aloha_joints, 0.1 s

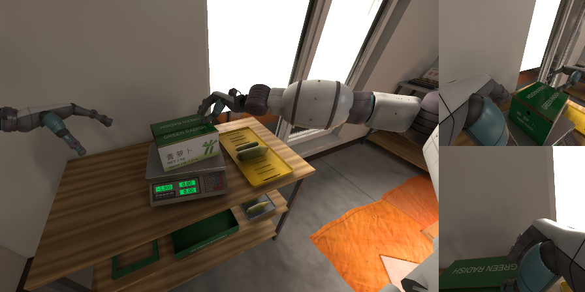R joints 100 68 -92 108 54 -22 85, 778 -237 287, 27 67 -69, 96 -17 21, 38, tips 21 31 153, 30 85 155, 6 92 155. L joints 61 32 -16 93 85 -83 15, 741 150 327, -27 -63 -72, -86 49 -11, 119, tips 21 14 152, 30 -130 153, 6 -131 154. Torso joints 526. Base. Head -24 39. Camera 160 -35 651, 71 -32 -63, -41 -91 0
[1.071, 0.550, -0.272, 1.619, 1.492, -1.454, 0.255, 1.00, 0.021, 0.014, 0.152, 0.030, -0.130, 0.153, 0.006, -0.131, 0.154, 1.742, 1.182, -1.599, 1.892, 0.940, -0.391, 1.479, 0.32, 0.021, 0.031, 0.153, 0.030, 0.085, 0.155, 0.006, 0.092, 0.155, 0.526, 0.000, 0.000, 0.000, -0.421, 0.687]

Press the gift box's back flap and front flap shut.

[1.068, 0.549, -0.273, 1.618, 1.490, -1.453, 0.254, 1.00, 0.021, 0.014, 0.152, 0.030, -0.130, 0.154, 0.006, -0.130, 0.155, 1.819, 1.225, -1.659, 1.897, 1.060, -0.374, 1.381, 0.45, 0.021, 0.021, 0.153, 0.030, 0.095, 0.155, 0.006, 0.096, 0.154, 0.526, 0.000, 0.000, 0.000, -0.418, 0.684]
